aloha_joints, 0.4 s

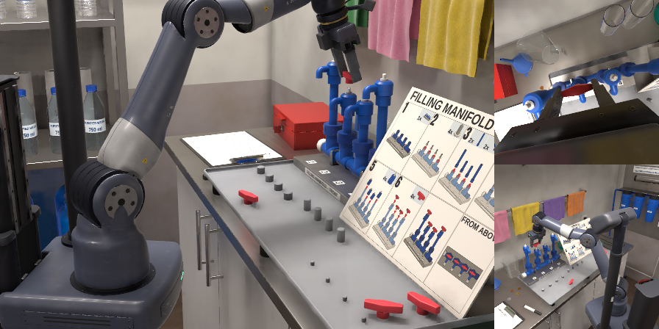R joints -44 38 36 -6 87 18, 511 405 298, 30 14 -94, 42 -91 0, 57. Torso joints 485. Base. Camera 473 -1126 580, -12 94 -31, 99 13 -1
[-0.771, 0.668, 0.620, -0.110, 1.527, 0.321, 0.52, 0.485, 0.000, 0.000, 0.000]

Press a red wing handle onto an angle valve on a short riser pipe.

[-0.774, 0.654, 0.667, -0.113, 1.493, 0.329, 0.43, 0.485, 0.000, 0.000, 0.000]
